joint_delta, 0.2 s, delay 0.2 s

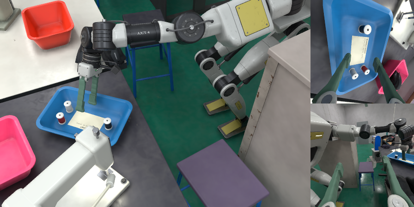R joints 87 55 -42 105 -48 51 -130, 536 -157 226, -18 98 -7, 98 18 9, 124. L joints 120 0 -42 23 -66 -73 37, 884 246 78, 36 36 -86, 60 61 51, 73. Torso joints 254. Camera 933 1087 1023, -23 -60 -77, -92 38 -2

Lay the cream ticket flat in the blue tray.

R500500499499500500499500 L490531545671321440567551
